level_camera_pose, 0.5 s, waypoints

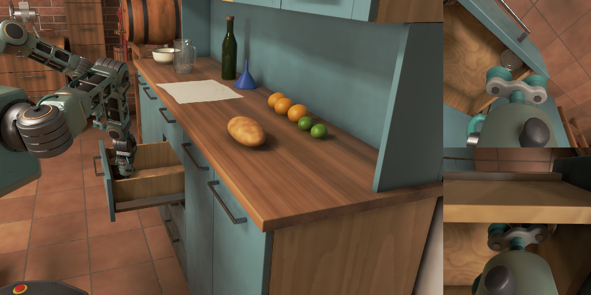R -358 759 1369, 0 100 -1, -82 -1 -58, 0. L -498 572 1542, 7 100 5, -76 2 65, 40. Camera 1319, 1 39 92, 100 -2 0
R411690592500600499418499442000 L375643635507600505424502565040

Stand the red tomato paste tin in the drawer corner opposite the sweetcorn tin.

R410690592501600500418501442000 L374642635506600504424502565040
